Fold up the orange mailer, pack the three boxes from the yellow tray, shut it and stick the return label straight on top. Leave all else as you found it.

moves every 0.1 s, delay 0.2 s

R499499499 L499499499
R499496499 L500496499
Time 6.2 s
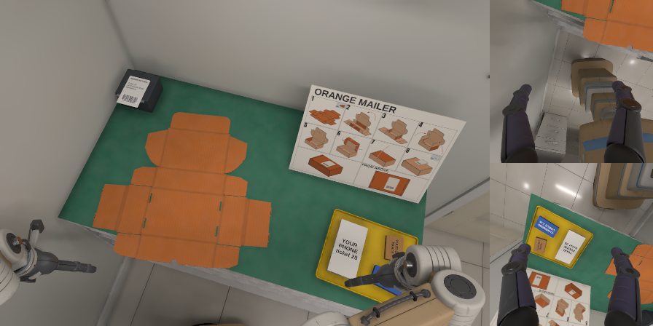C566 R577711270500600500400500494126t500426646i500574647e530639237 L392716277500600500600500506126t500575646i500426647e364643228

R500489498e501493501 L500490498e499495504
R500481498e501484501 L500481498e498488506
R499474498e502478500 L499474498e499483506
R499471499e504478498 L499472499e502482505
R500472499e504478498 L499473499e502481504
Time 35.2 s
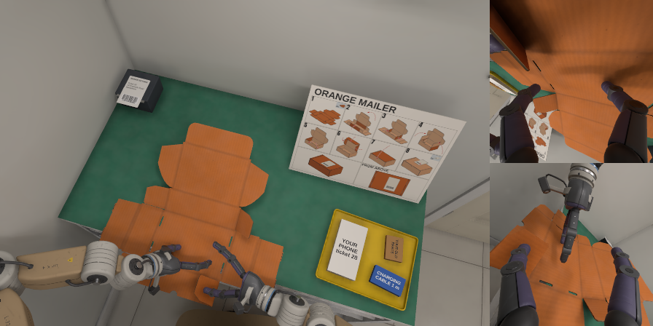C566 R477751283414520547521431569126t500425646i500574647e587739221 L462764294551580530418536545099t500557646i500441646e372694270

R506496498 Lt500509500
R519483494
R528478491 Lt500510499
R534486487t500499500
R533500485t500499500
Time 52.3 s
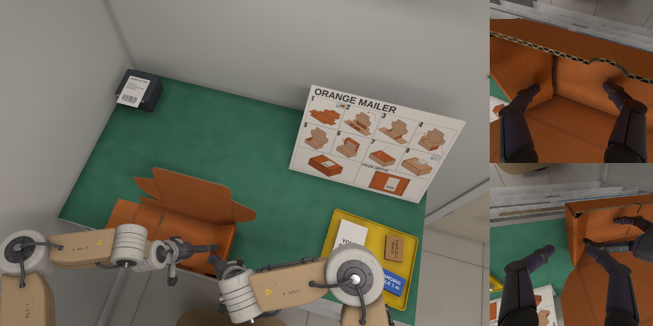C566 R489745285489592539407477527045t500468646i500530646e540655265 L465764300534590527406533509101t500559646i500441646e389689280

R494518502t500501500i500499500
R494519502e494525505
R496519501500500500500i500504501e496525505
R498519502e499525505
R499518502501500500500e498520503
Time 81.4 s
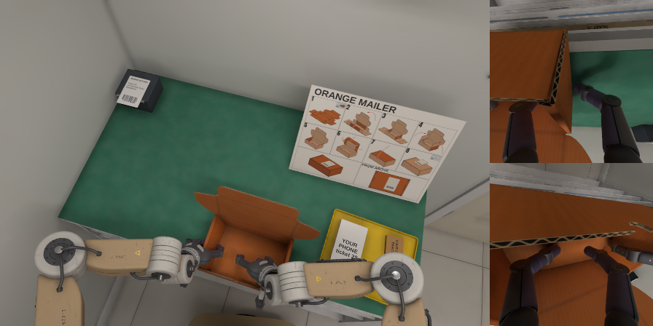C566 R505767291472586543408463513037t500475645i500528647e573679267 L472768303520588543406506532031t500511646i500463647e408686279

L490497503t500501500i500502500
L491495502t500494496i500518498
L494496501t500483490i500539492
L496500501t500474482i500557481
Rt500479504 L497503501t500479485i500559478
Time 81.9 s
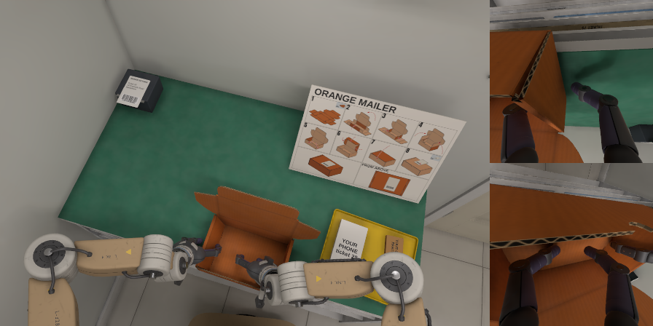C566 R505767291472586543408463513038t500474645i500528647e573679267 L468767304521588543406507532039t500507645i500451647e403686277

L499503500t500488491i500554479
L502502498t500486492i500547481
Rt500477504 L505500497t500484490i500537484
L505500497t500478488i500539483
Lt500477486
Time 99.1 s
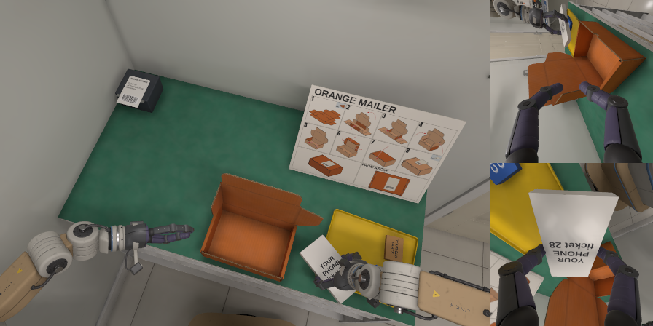C566 R554747282480595523426500433076t500453646i500545647e614659245 L464724301593534515466594494026t500521646i500479647e365696243

R457496511501481500500
R452498516500483500500
R451498518500485500500
R450498520501487501500
R449498522501488501500e450501518
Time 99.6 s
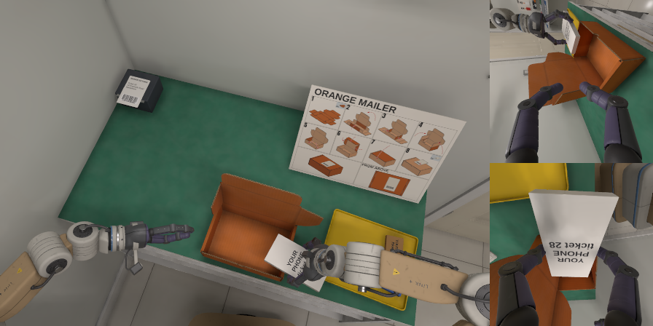C566 R531746288474595514453500412076t500453646i500545647e596659258 L463724301593534515466594493026t500521646i500479647e365696243

R453500522501490501500
R458501523501493500500
R465502521
R476502517501499501500
R487501511
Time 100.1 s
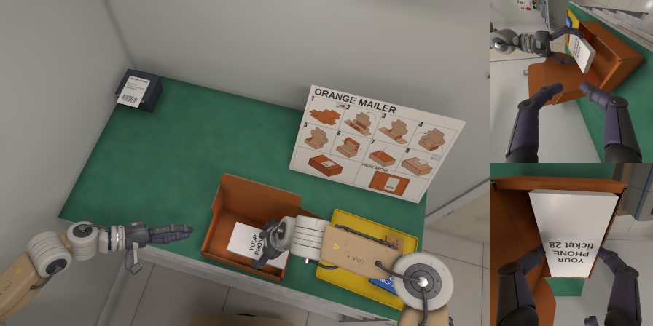C566 R509747299471595509468500405076t500453646i500545647e575660264 L463724301593534515466594493026t500521646i500479647e365696243

hold
hold
hold
hold
hold
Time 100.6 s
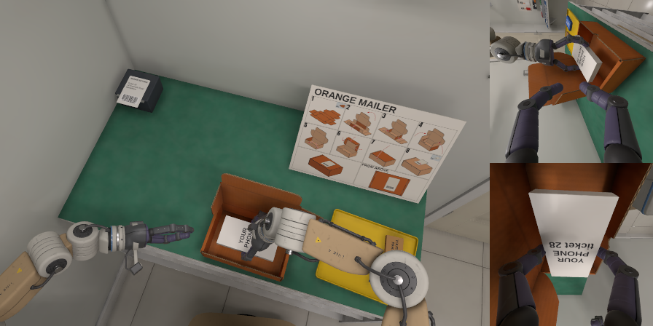C566 R504748303471595510468500405076t500453646i500545647e567662265 L463724301593534515466594493026t500521646i500479647e365696243

hold
hold
R502499499
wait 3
R501505500
R502514501
R502523502
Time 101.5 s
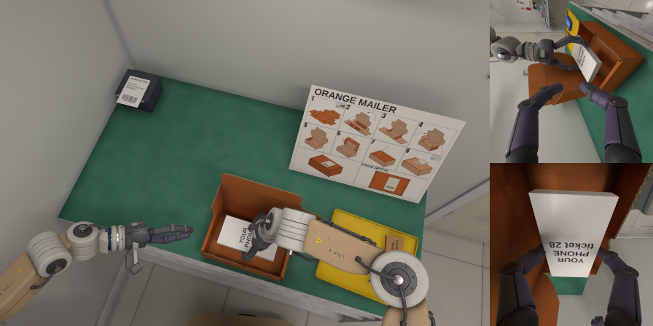C566 R504748303471595510468500405076t500453646i500545647e567663265 L463724301593534515466594493026t500521646i500479647e365696243

R502528501
R502530500
R501527499
R501521499
R501514499
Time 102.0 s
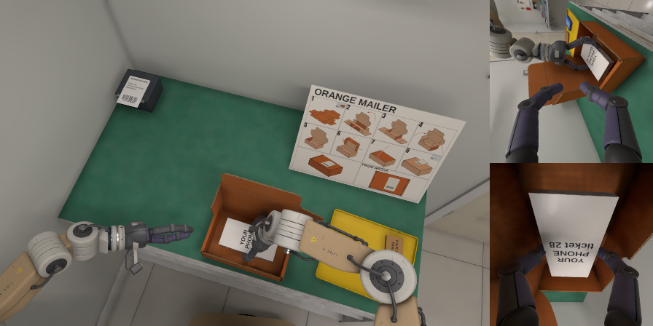C566 R505761304471595509468500405076t500453646i500545647e566671267 L463724301593534515466594493026t500521646i500479647e365696243

R501508498
R501505498
hold
hold
R501498499
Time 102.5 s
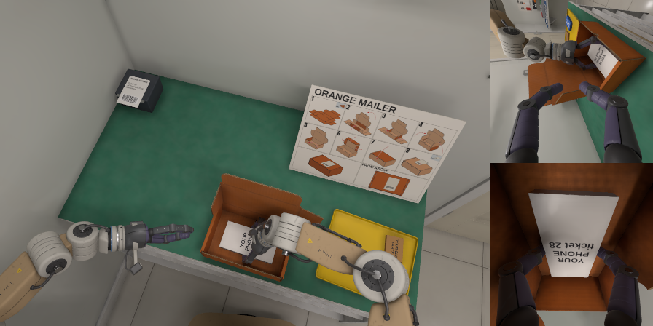C566 R504769304470595510468500405075t500453646i500545647e565676267 L463724301593534515466594494026t500521646i500479647e365696243

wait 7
Rt500521498i500470495
R501499499t500510500i500485499
R501501498t500499500i500500501
Rt500498500i500502500
R502501498t500496500i500504500
Rt500495500i500506500
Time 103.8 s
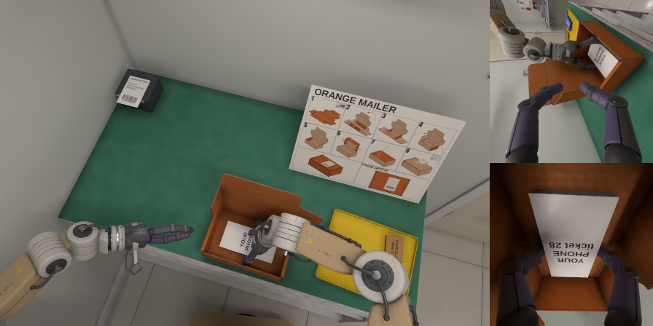C566 R504769304470595510468500405079t500451646i500547647e565677267 L463724301593534515466594493026t500521646i500479647e365696243

Ri500507500
R501501498t500498500i500507500
Ri500507500
Ri500507500
Ri500507500
hold
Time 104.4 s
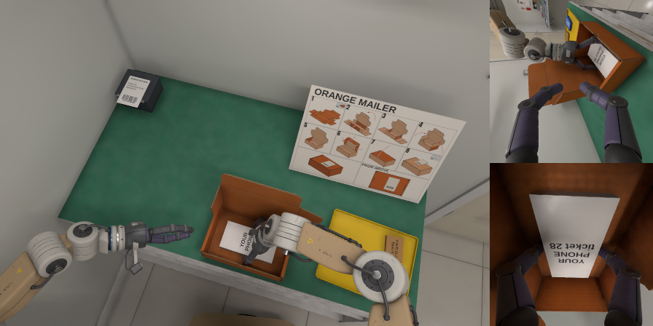C566 R505769305470595510468500405088t500446646i500551647e565677267 L463724301593534515466594493026t500521646i500479647e365696243

Ri500506499
hold
R501500498
R501496498t500501500i500502500
R501490498i500500501
R501479499t500504500i500494501
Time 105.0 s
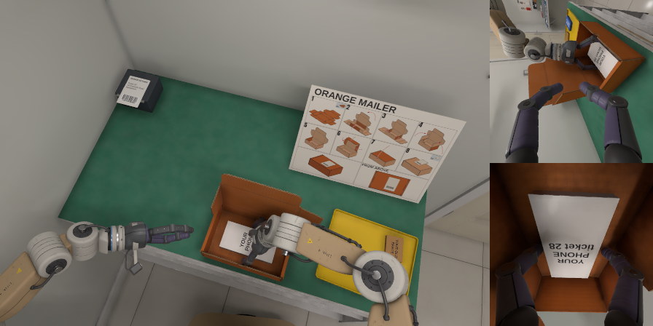C566 R505769305471595510468500405094t500446646i500557646e565677267 L463724301593534515466594493026t500521646i500479647e365696243

R501469499t500508500i500485501
R502462498500501500500t500502500i500495500
R506461496t500508500i500486500
R516465492t500495500i500505500
R528470488500501500500
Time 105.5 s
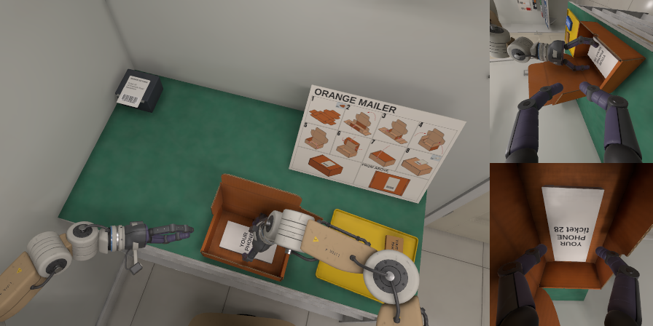C566 R505754304471595510467500405078t500452646i500547647e568667266 L463724301593534515466594494026t500521646i500479647e365696243

R541478483499502500500t500493500
R552484479499503500500e550485486
R558490479499503500500
R560496481499503500500
R562501483499503500500
